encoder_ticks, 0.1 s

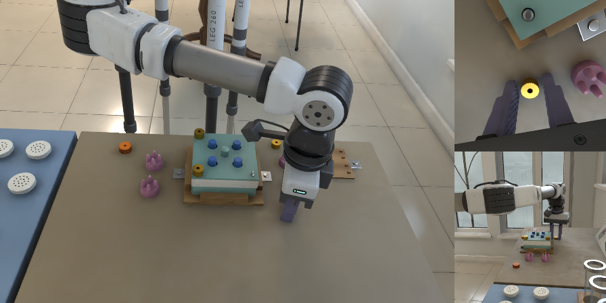R joints -14 94 -92 75 -85 89 -8, 620 482 12, -1 0 -100, -99 -13 1, 27. Torso joints 515. Base. Camera 1017 473 489, -70 -19 -69, -34 94 8
1887,3117,1000,2898,1081,3059,1952,27,515,0,0,2048

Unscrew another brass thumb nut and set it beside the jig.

1887,3123,1005,2897,1086,3065,1951,27,515,0,0,2048
